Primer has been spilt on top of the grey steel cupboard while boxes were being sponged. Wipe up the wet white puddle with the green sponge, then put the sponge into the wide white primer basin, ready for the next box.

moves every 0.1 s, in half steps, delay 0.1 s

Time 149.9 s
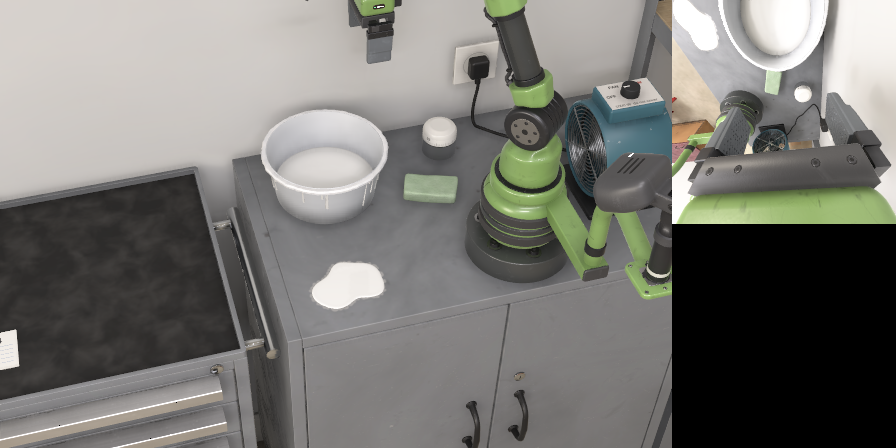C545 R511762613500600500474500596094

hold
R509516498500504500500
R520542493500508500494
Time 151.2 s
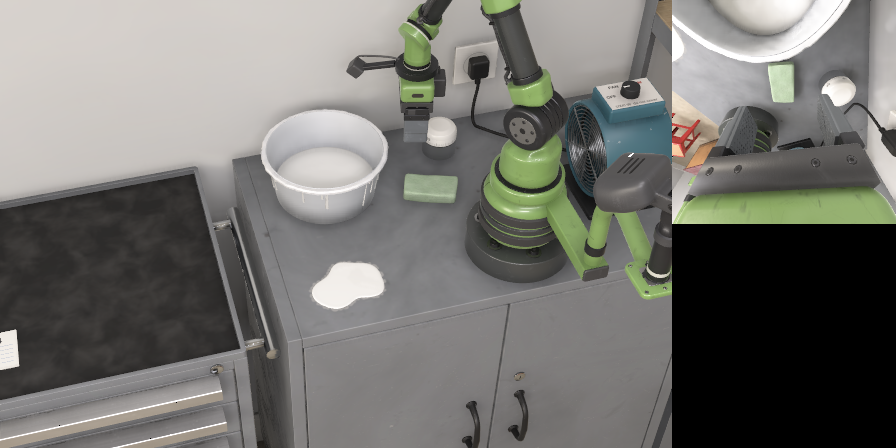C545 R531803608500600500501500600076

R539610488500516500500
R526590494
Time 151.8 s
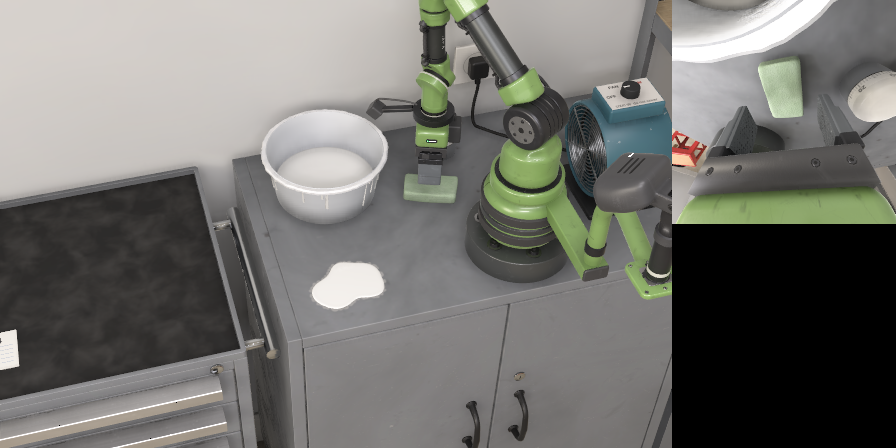C545 R538823606500600500510500600076

hold
R500502500
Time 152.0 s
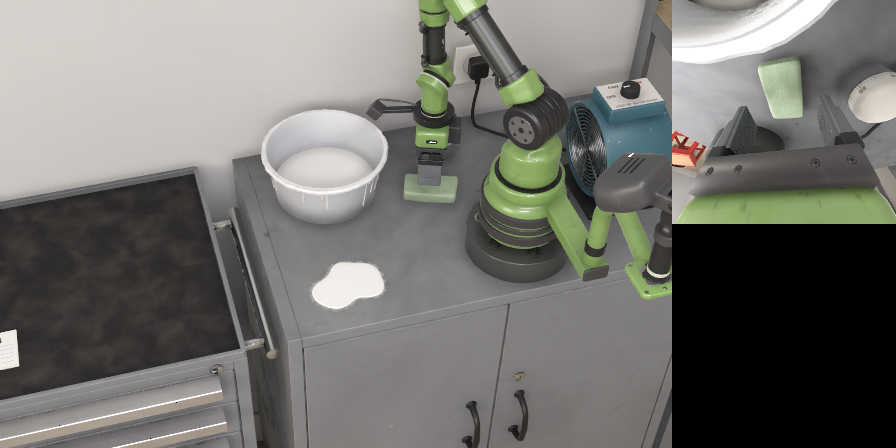C545 R538823606500600500510500600076

R503518497500502500500
R507536496
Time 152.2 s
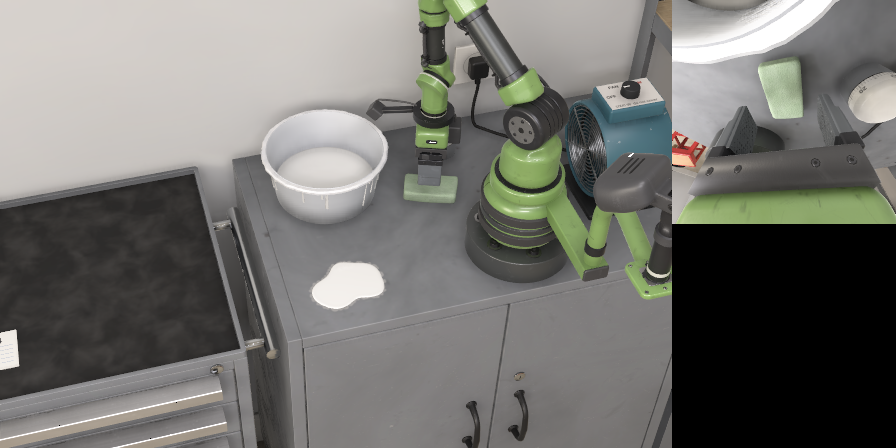C545 R538823606500600500510500600076

R510554494
R510564494502502499500
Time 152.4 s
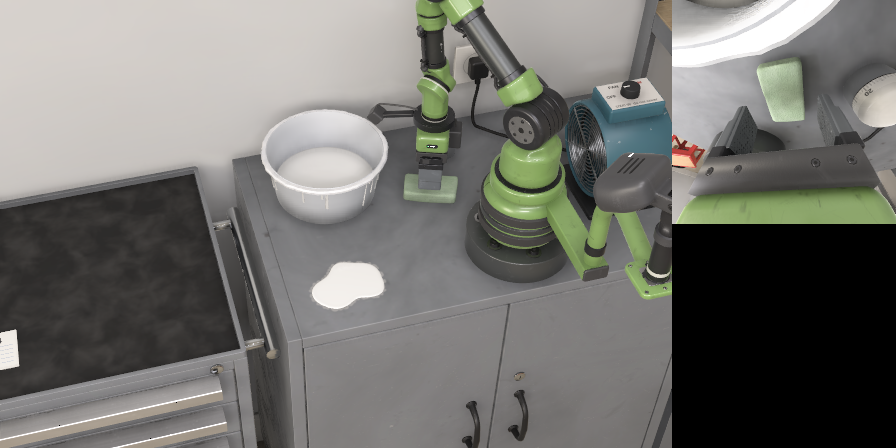C545 R539827605500600500511500599076

R508560494
R505550496
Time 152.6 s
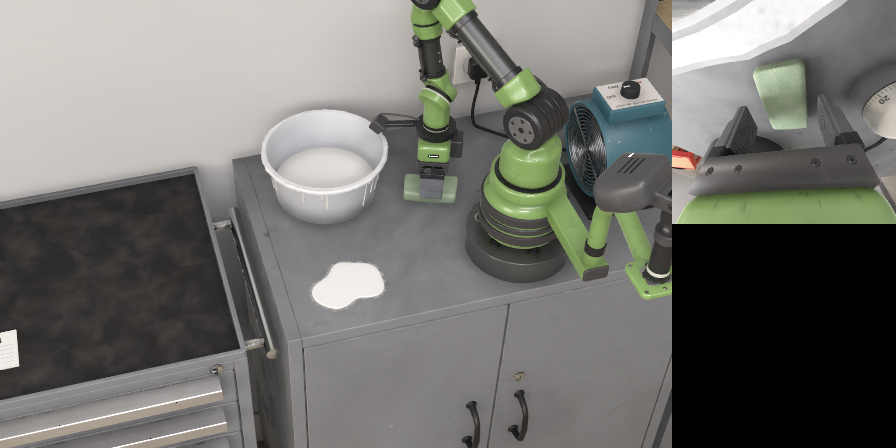C545 R539832605500600500511500599076

R502532499
hold
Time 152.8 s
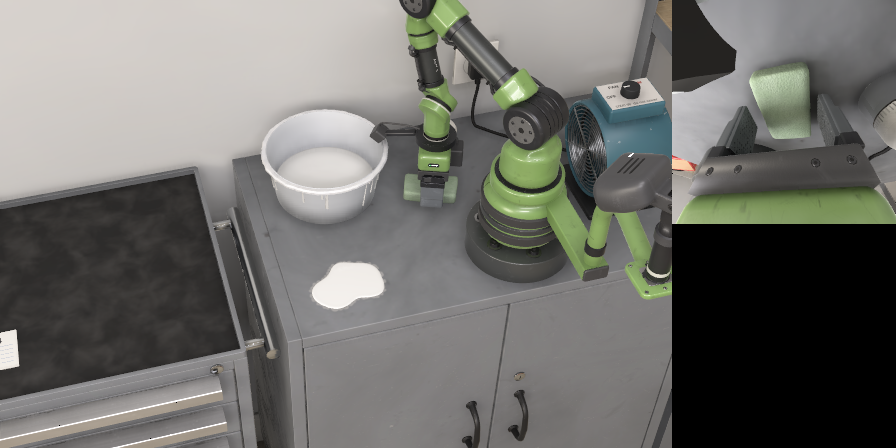C545 R540836604500600500511500599076

hold
R500500500500500500464
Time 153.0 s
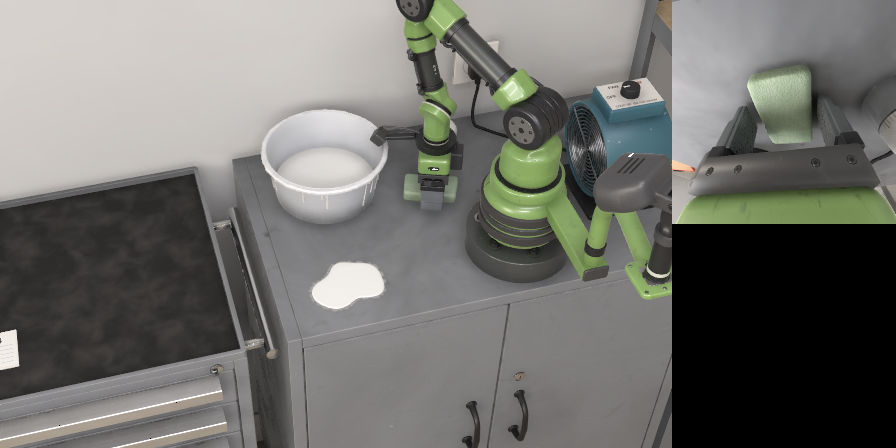C545 R540837604501600500511500599076

hold
hold
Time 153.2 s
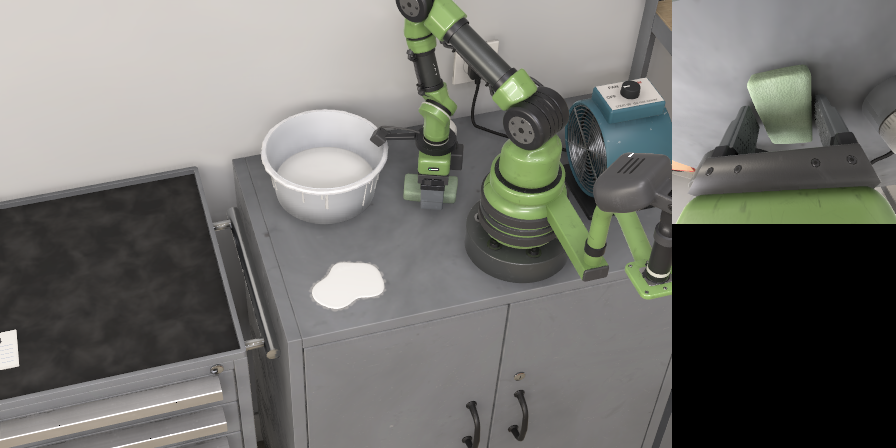C545 R540837604500600500511500599059

hold
hold
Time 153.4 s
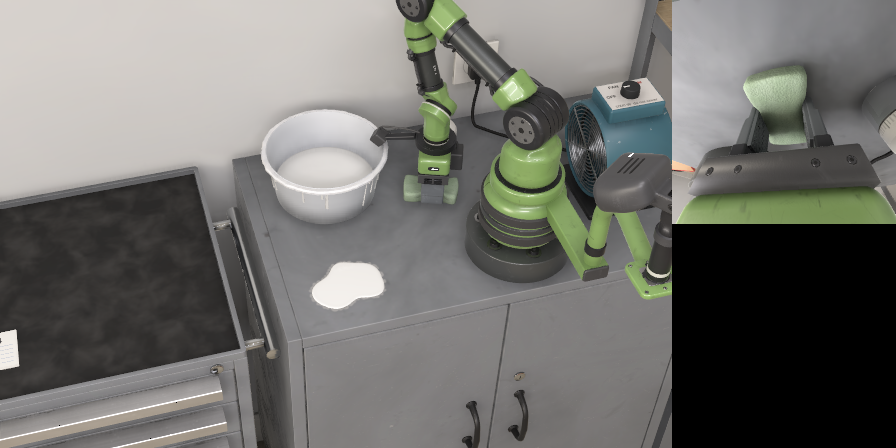C545 R540837604500600500511500599041

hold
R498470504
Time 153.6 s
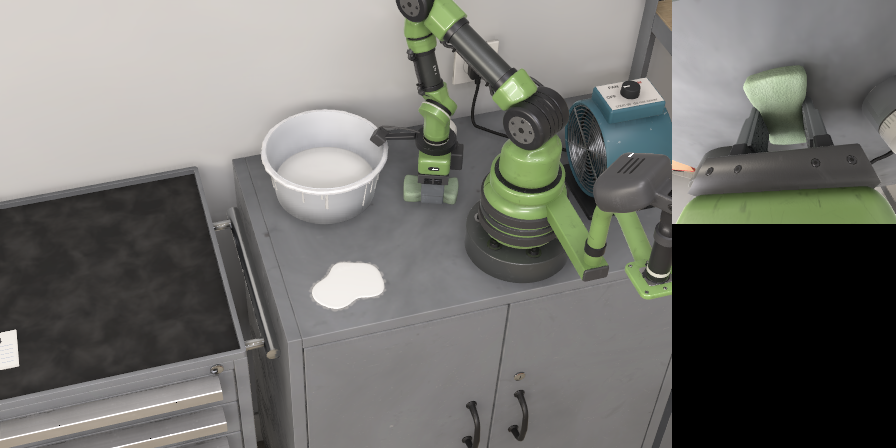C545 R540837604501600500511500599041

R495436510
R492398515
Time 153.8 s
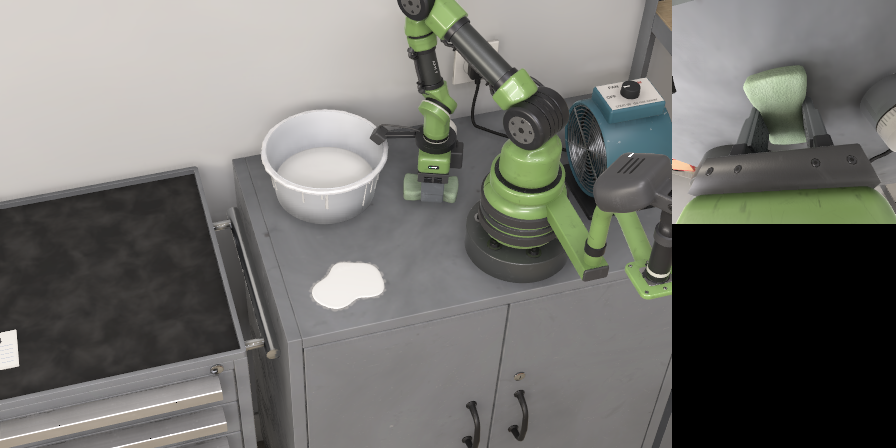C545 R540835605501600500511500599041

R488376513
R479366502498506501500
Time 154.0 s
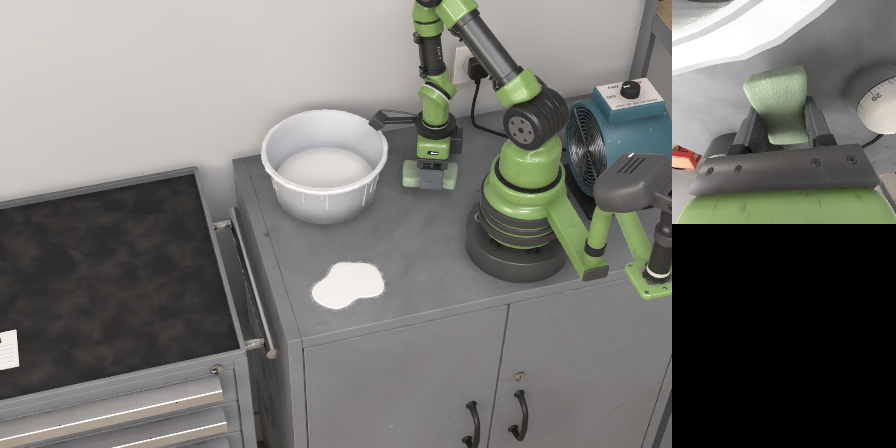C545 R539827606500600500511500599047

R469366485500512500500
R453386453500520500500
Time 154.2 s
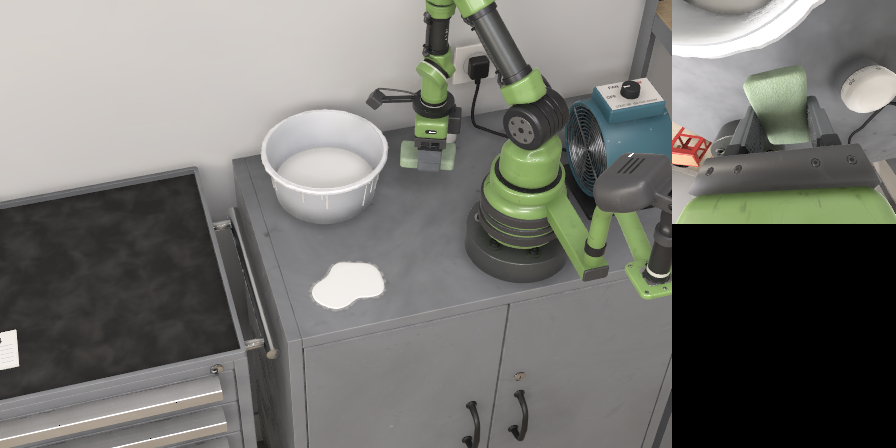C545 R537816606500600500513500599052

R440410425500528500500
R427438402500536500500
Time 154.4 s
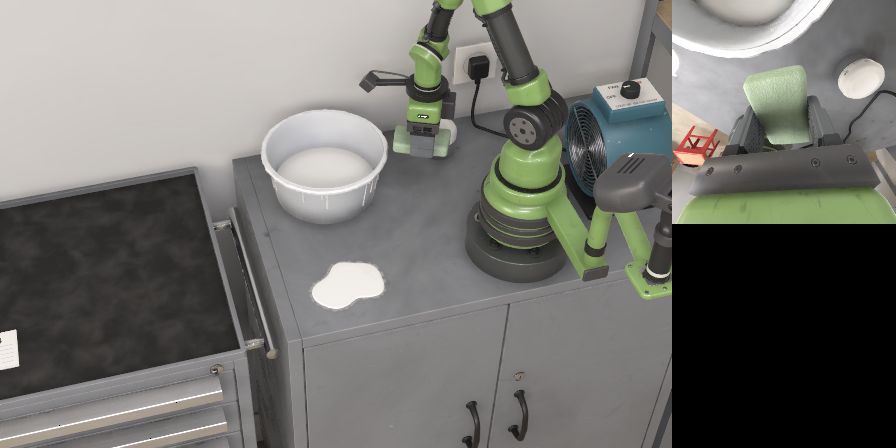C545 R533806603500600500518500598053

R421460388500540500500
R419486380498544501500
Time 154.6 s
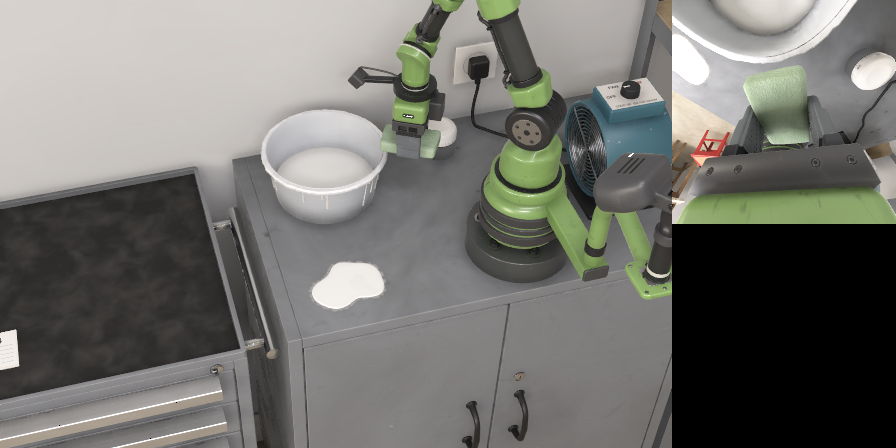C545 R528802595500600501528499596054

R419508380498548501500
R420528381498550501500
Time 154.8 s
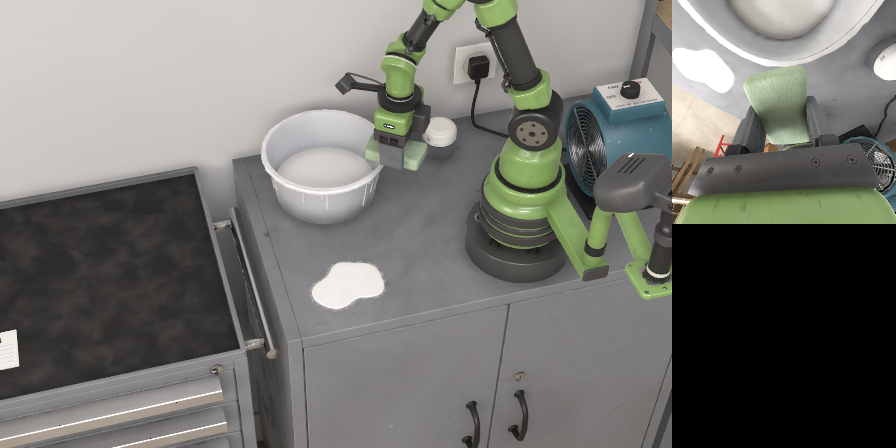C545 R521800586500600501539499592042

R424542386498552501500
R427556392498552501500
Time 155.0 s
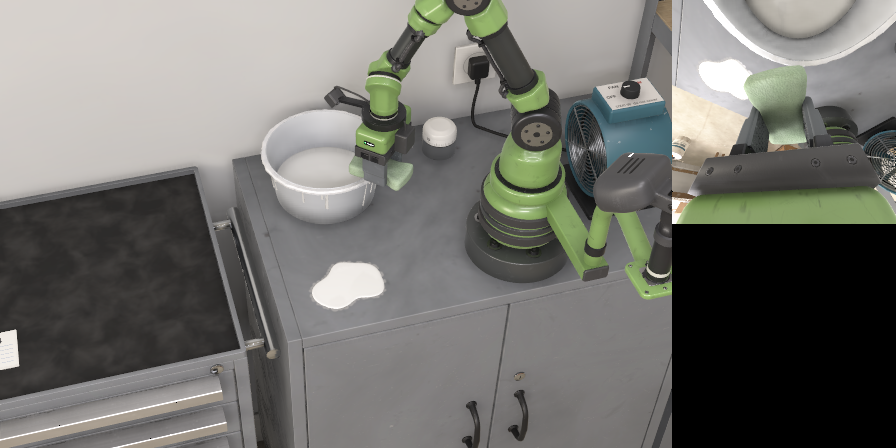C545 R515803577501600501551499586041

R429564395497552503500
R432572398498552501500
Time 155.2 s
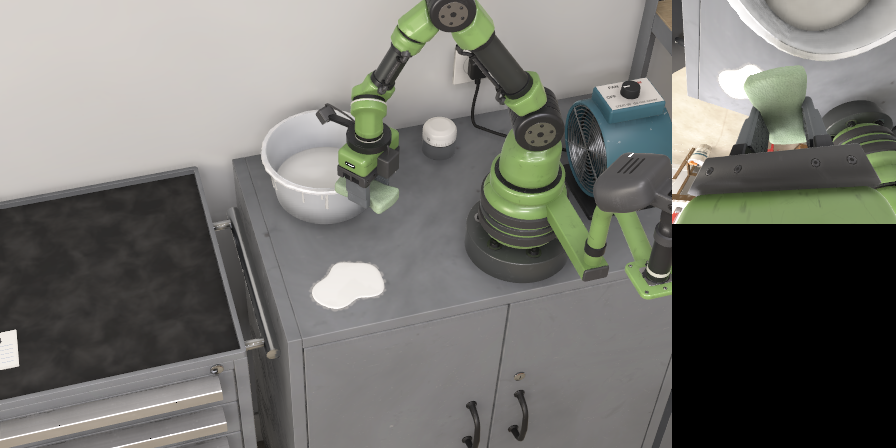C545 R509807568500600501563499578041

R434578401498552501500
R436582405498552501500
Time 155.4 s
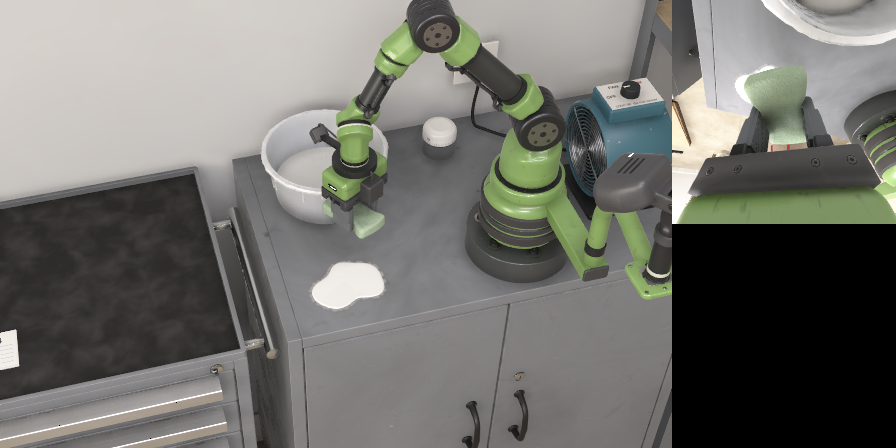C545 R503812560500600501573499568041

R438584408498550501500
R447576419498544501500
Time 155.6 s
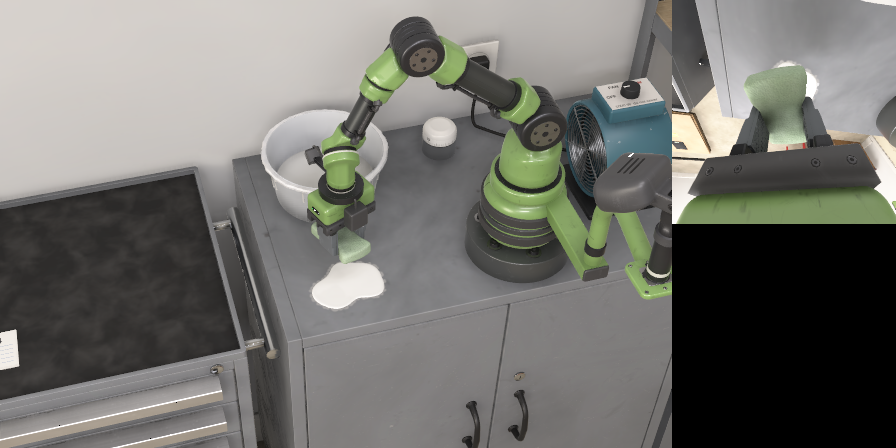C545 R500817555501600501580499560041

R459564436498536501500
R474542459498524501500
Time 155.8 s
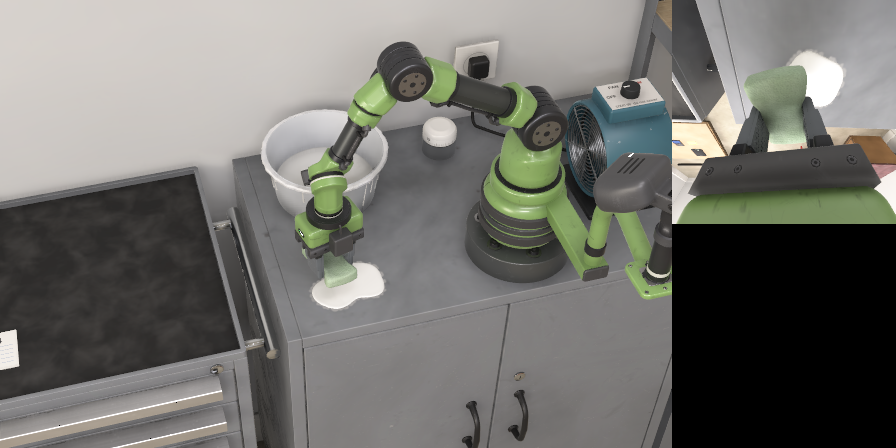C545 R495824548501600501587499549041

hold
hold
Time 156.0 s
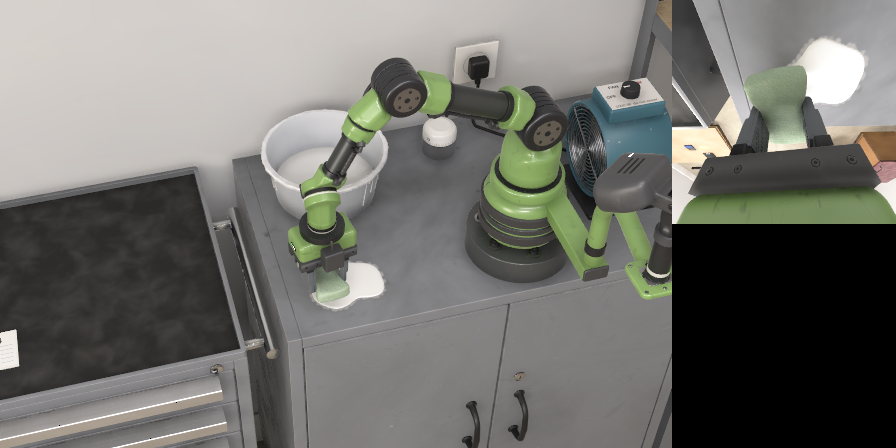C545 R492828543500600501591499541041

hold
hold
